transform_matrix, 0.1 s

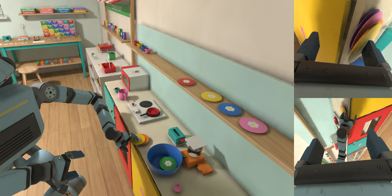R 441 58 212, 39 82 -42, -18 -38 -91, 94. L 497 458 3, 50 49 -72, 51 50 70, 94. Camera 932 -343 872, -33 80 -50, 92 38 1
right matrix: 0.902 -0.180 0.392 0.441 -0.432 -0.382 0.817 0.058 0.003 -0.906 -0.422 0.212; gripper: 0.094
left matrix: -0.702 0.510 0.498 0.497 0.712 0.503 0.490 0.458 -0.001 0.698 -0.716 0.003; gripper: 0.094

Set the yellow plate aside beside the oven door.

right matrix: 0.902 -0.180 0.392 0.441 -0.432 -0.383 0.817 0.059 0.003 -0.906 -0.423 0.212
left matrix: -0.702 0.450 0.552 0.496 0.712 0.444 0.544 0.457 0.000 0.775 -0.632 0.010; gripper: 0.054
